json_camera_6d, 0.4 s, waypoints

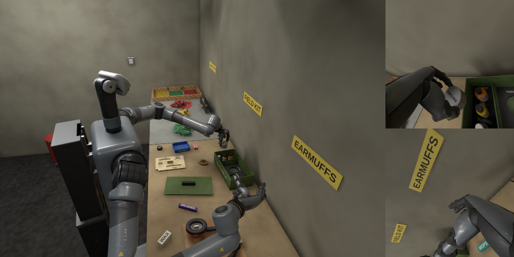R 226 217 852, 10 -51 85, 93 34 10, 96, tips 17 -13 122, 29 106 123, 6 107 125, -18 107 121. L 204 92 1416, 2 87 49, -62 39 -68, 29, tips 16 -15 123, 26 -76 125, 6 -45 64, -14 -43 56. Base. Camera 1709, -1 -88 -48
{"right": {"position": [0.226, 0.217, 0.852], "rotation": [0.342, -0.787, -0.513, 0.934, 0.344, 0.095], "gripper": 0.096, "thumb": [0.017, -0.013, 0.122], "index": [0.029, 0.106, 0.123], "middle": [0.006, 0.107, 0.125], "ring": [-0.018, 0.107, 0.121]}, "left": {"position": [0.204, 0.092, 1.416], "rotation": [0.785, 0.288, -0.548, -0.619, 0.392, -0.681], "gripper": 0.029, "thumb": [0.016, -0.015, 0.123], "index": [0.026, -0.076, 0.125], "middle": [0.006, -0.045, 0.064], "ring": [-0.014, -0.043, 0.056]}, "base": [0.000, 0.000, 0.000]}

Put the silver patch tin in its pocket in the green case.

{"right": {"position": [0.226, 0.217, 0.852], "rotation": [0.342, -0.787, -0.514, 0.934, 0.343, 0.096], "gripper": 0.096, "thumb": [0.017, -0.013, 0.122], "index": [0.029, 0.106, 0.124], "middle": [0.006, 0.107, 0.125], "ring": [-0.018, 0.107, 0.121]}, "left": {"position": [0.255, 0.161, 1.329], "rotation": [0.919, 0.188, -0.347, -0.395, 0.454, -0.799], "gripper": 0.014, "thumb": [0.019, -0.034, 0.121], "index": [0.025, -0.057, 0.121], "middle": [0.006, -0.044, 0.064], "ring": [-0.013, -0.043, 0.056]}, "base": [0.000, 0.000, 0.000]}
